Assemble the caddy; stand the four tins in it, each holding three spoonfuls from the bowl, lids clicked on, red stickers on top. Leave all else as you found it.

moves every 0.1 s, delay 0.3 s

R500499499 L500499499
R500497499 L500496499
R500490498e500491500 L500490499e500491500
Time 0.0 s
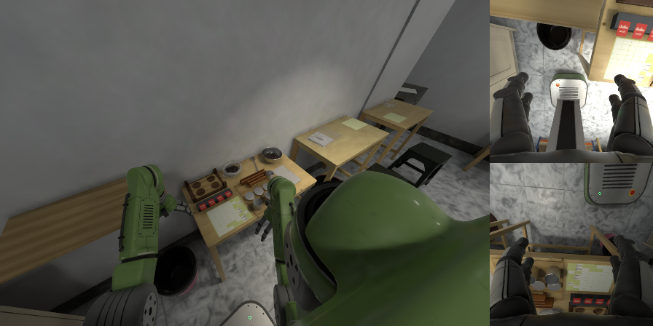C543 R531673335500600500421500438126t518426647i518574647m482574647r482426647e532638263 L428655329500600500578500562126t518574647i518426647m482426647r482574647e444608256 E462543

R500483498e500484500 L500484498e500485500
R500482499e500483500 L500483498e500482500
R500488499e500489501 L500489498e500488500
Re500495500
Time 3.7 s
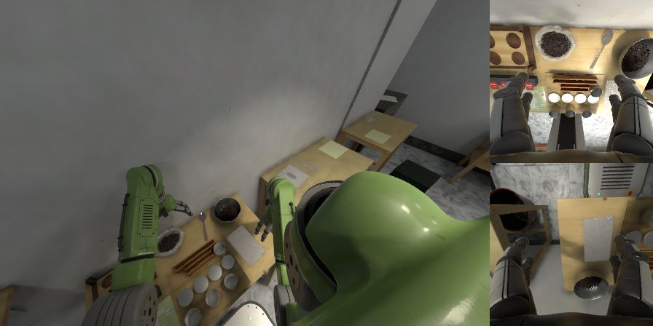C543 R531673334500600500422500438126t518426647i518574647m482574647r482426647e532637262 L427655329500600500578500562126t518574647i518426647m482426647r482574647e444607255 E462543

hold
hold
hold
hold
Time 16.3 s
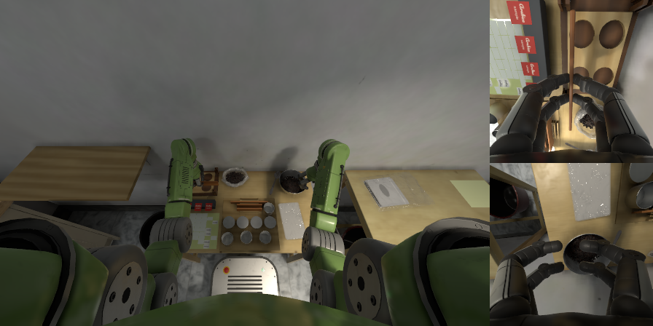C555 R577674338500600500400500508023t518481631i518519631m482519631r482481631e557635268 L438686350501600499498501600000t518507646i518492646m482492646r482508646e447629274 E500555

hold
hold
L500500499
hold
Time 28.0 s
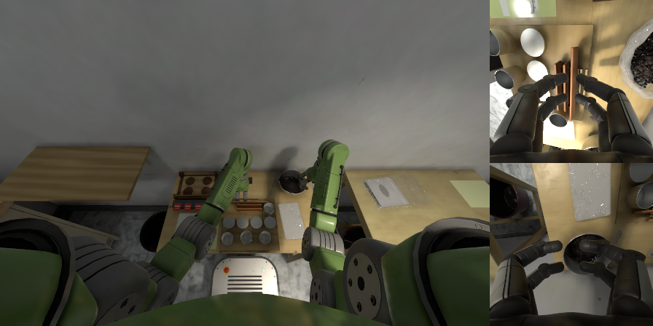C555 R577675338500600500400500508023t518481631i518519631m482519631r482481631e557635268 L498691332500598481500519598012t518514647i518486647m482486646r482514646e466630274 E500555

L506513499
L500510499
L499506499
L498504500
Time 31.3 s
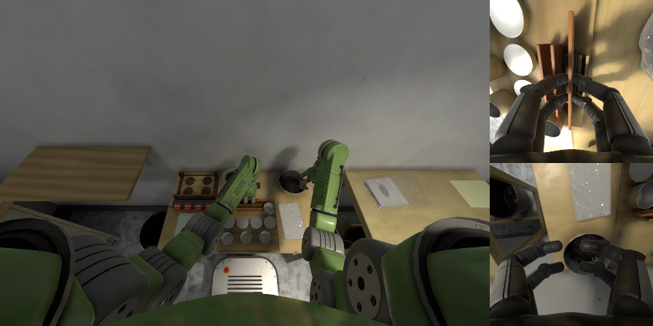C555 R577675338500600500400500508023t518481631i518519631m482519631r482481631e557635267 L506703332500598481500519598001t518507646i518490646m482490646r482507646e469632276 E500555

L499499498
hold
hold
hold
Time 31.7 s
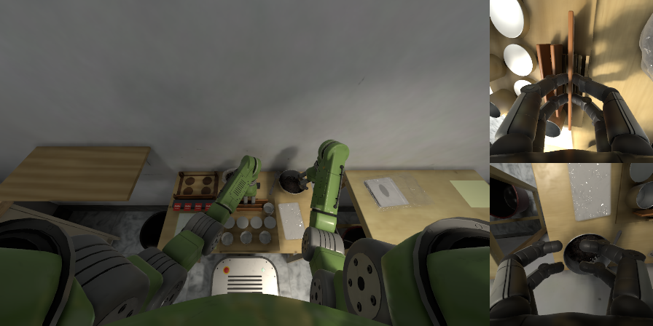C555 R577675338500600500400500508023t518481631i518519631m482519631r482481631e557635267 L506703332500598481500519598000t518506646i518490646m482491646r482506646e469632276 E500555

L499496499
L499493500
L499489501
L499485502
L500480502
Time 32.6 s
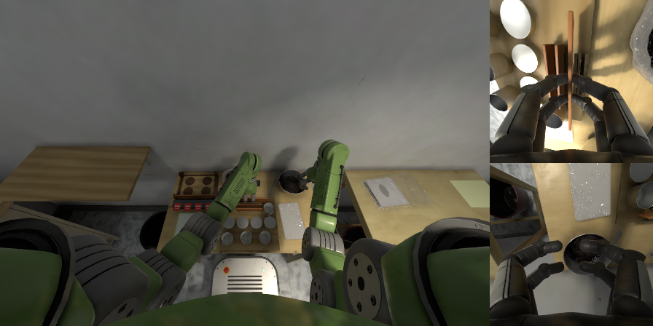C555 R577675338500600500400500508023t518481631i518519631m482519631r482481631e557635267 L506697333500598481500519598000t518506646i518490646m482491646r482506646e469631276 E500555

L453492521504500501500
L447499523504500501500
L446500524504500500500
L446499524504500500500
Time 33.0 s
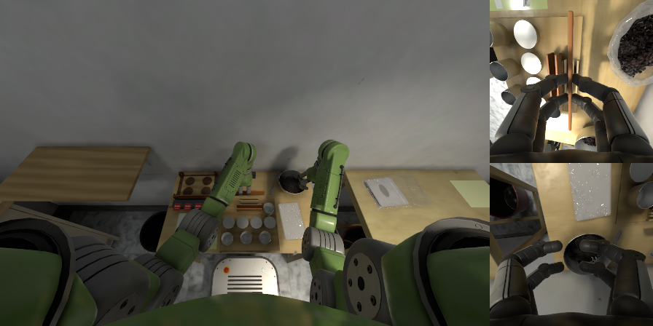C555 R577675338500600500400500508023t518481631i518519631m482519631r482481631e557635267 L498686338501599484500516599000t518506646i518490646m482491646r482506646e466627278 E500555

L447499524505499501500
L447499523505499501500
L447499523505500501500
L447499523505500501500
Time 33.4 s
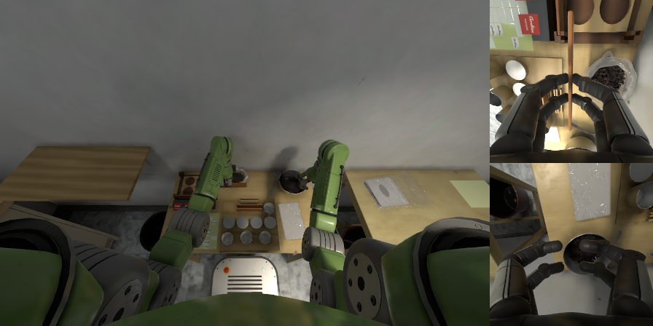C555 R577675338500600500400500508023t518481631i518519631m482519631r482481631e557635267 L476686349501599489500511599000t518506646i518490646m482491646r482506646e459627280 E500555

L448499524505500501500
L451499522505500500500
L455500520504499500500
L469505514503499501500
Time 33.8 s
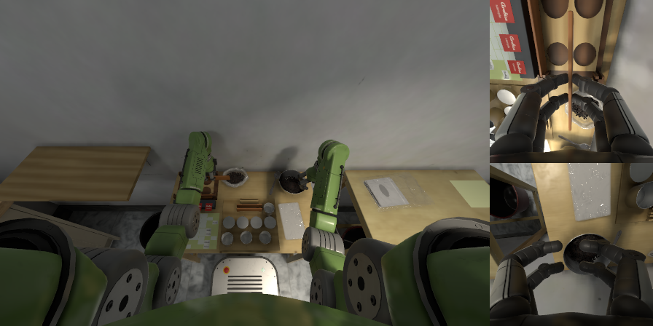C555 R577675338500600500400500508023t518481631i518519631m482519631r482481631e557635267 L453686359500600496499504600000t518506646i518490646m482491646r482506646e452626285 E500555

L484509507
L495506502502500501500
L500501500
hold
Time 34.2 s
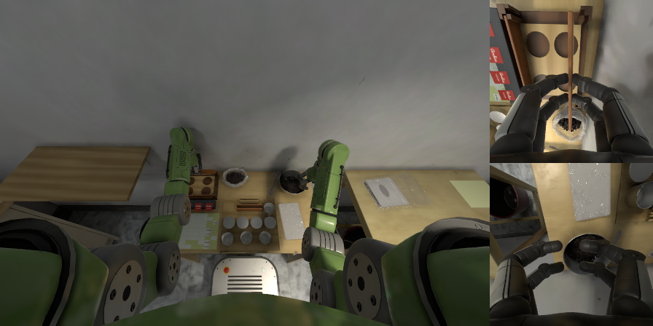C555 R577675338500600500400500508023t518481631i518519631m482519631r482481631e557635267 L435687368501600500499500600000t518506646i518490646m482491646r482506646e445624291 E500555

L500499499
hold
hold
hold
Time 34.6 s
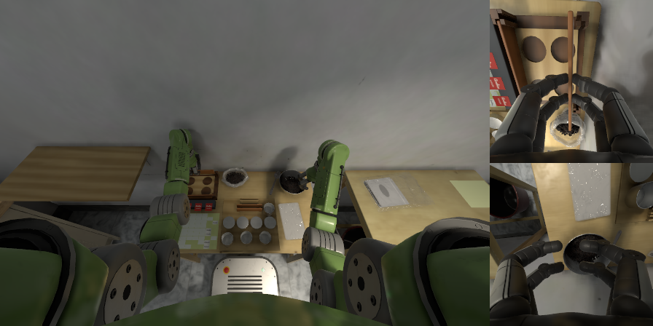C555 R577675338500600500400500508023t518481631i518519631m482519631r482481631e557635267 L434689368500600502499498600000t518506646i518490646m482491646r482506646e445624291 E500555

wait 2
L500502501507500501500
L500504504513500503500t500472482i500538474m500540471r500463473
L500505504515499503500t500471480i500540471m500542468r500461470
L500504504514499503500t500471480
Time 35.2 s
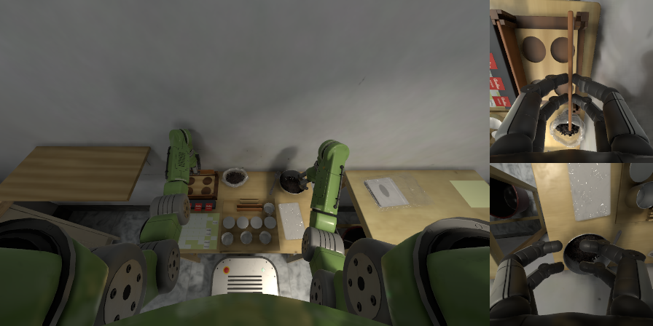C555 R577675338500600500400500508023t518481631i518519631m482519631r482481631e557635267 L434689369500600502499498600000t518506646i518490646m482491646r482506646e445624291 E500555

L500504501509500502500t500471480m500542468
L500504500
L499505500501500500500
L500504499
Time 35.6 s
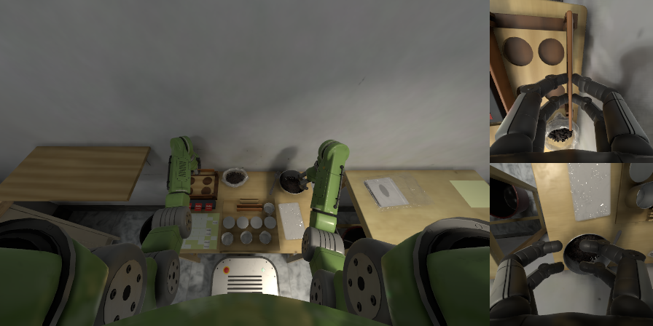C555 R577675338500600500400500508023t518481631i518519631m482519631r482481631e557635267 L434691371496598521498479598000t519505645i518490646m482491646r482506645e446631282 E500555

L501502498500501500500
L501501497500502500500
L502500497500502500500i500541470
L502500497500502500500
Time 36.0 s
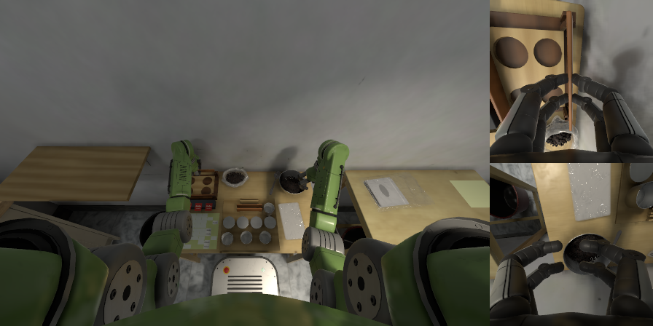C555 R577675338500600499400500508023t518481631i518519631m482519631r482481631e557635267 L434693371495597524499476597000t519505645i518490646m482491646r482506645e447632280 E500555

L502500499
L502500499500500500500
L501501499500499499500
L500502499500499498500
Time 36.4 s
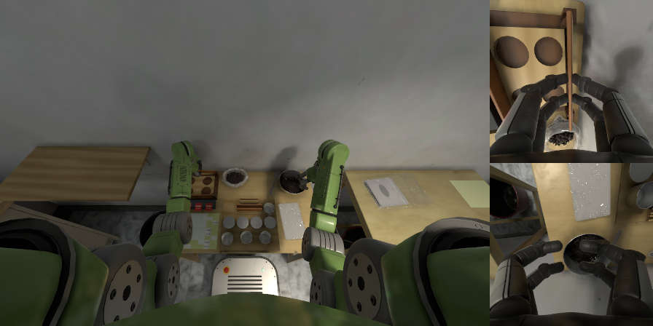C555 R577675338500600500400500508023t518481631i518519631m482519631r482481631e557635267 L434693371496597524501476597000t519505645i518490646m482491646r482506645e447633279 E500555

L499502498500499498500
L500501498500499499500
L500501498499498500500
L500502498497498500500
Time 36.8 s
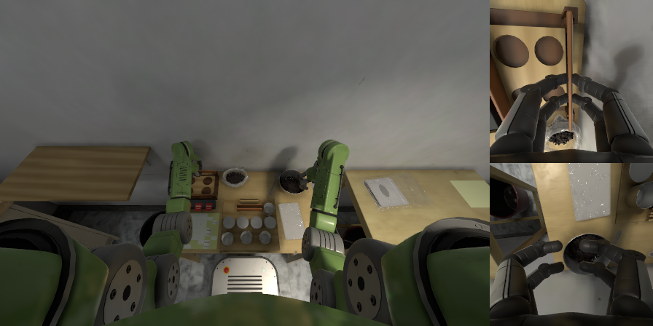C555 R577675338500600500400500508023t518481631i518519631m482519631r482481631e557635267 L435694371497597524500476597000t519505645i518490646m482491646r482506645e447633279 E500555

L500503502492499499500
L500504505487500499500
L500506506485500499500
L500506506487500500500
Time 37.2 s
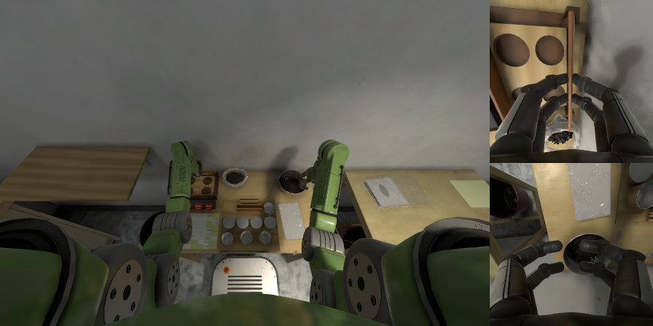C555 R577675338500600500400500508023t518481631i518519631m482519631r482481631e557635267 L434694371498597523498477597000t519506645i518491645m482491646r482506645e446632280 E500555

L501504503492500500500
hold
L501498501499500500500
hold
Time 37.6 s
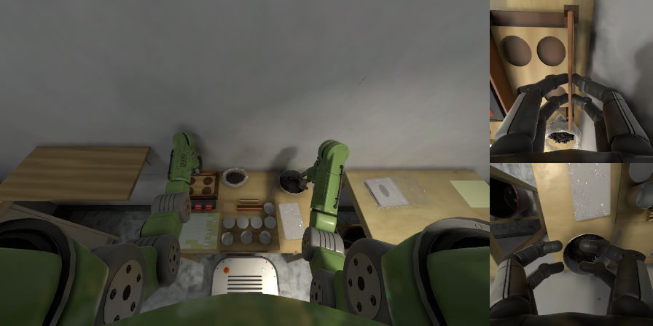C555 R577675338500600500400500508023t518481631i518519631m482519631r482481631e557635267 L434696373499600504499496600000t519505645i518490645m482491646r482506645e445625294 E500555

hold
L501498502r500462472
hold
hold
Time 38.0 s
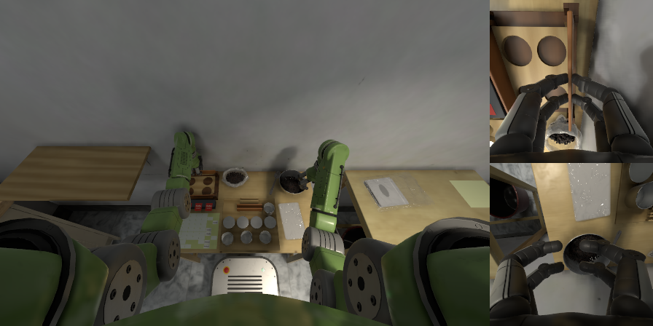C555 R577675338500600500400500508023t518481631i518519631m482519631r482481631e557635268 L434696373499600502498498600000t519505645i518490646m482491646r482506645e445624296 E500555

L501503502
L501508502
L500512502
L500513501
L500511501
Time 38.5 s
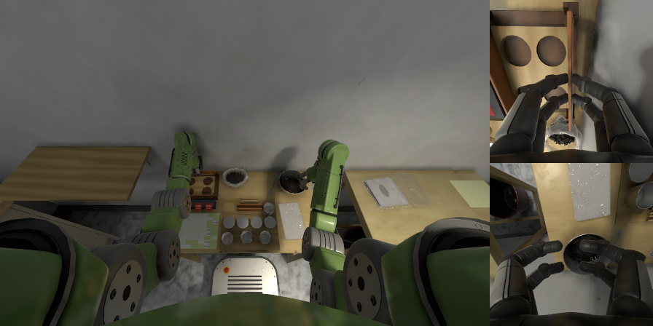C555 R577675338500600500400500508023t518481631i518519631m482519631r482481631e557635268 L434697373499600503498497600000t519505645i518490645m482491646r482506645e445624296 E500555

L500510501
L500507502
L500505502
L500504501
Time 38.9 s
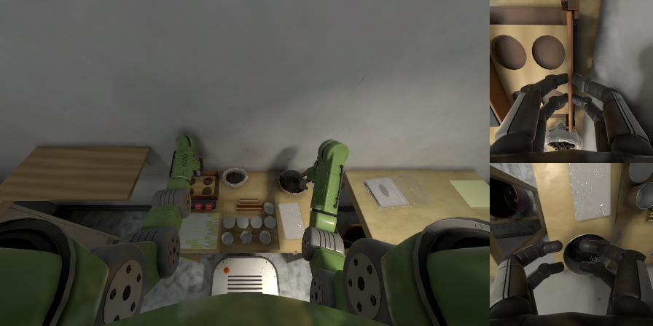C555 R577675339500600500400500508023t518481631i518519631m482519631r482481631e557635268 L434702373500600503498497600000t519505645i518490646m482491646r482506645e444624297 E500555

hold
hold
hold
hold
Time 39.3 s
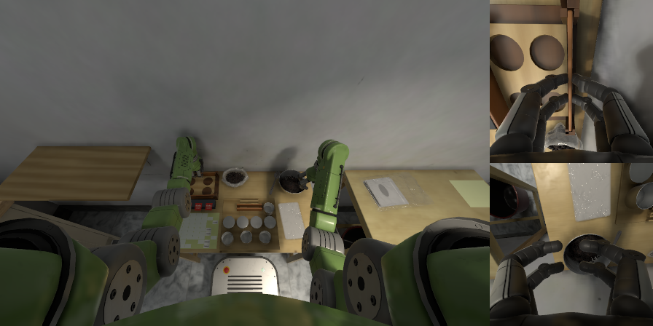C555 R577675339500600500400500508023t518481631i518519631m482519631r482481631e557635269 L434703374499600503498497600000t519505645i518490645m482491646r482506645e444625297 E500555

hold
Lt500477486i500533480m500534478r500469481
Lt500492496i500512495m500513495r500489495
Lt500501500i500500501m500500501r500501500
Lt500501500i500499500m500499500
Lt500502500i500499500m500499500r500501500
L500502502t500502499i500499499m500499499r500502499
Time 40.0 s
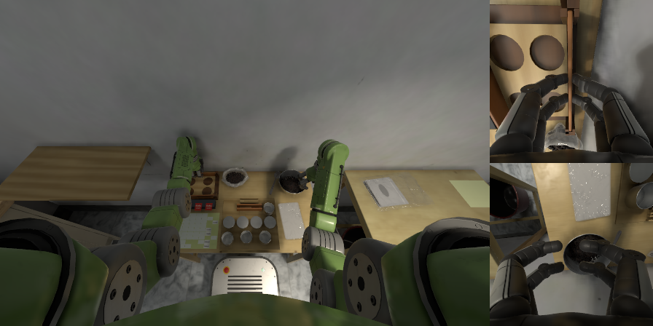C555 R577675339500600500400500508023t518481631i518519631m482519631r482481631e557635269 L434703374499600503498497600000t519506646i518490646m482491646r482507646e444625297 E500555

Lt500508499i500495499m500495499r500507499
Lt500512500i500492500m500493499r500510500
Lt500513501i500494501m500494500r500512501
Lt500512502i500498501m500498501r500511502
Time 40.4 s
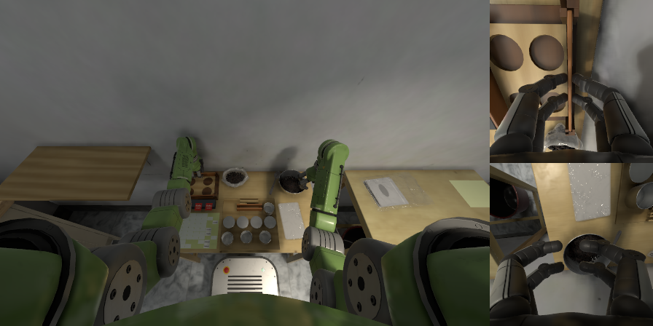C555 R577675339500600500400500508023t518481631i518519631m482519631r482481631e557635269 L434703373499600504498496600004t519507646i518487646m482488646r482508646e444625297 E500555

L500497506t500511501i500501500r500509501
L500488506t500510501r500508501
L501476504t500502501i500502500m500502500r500501501
L507465499498501501500t500497499i500507498m500508497r500493498
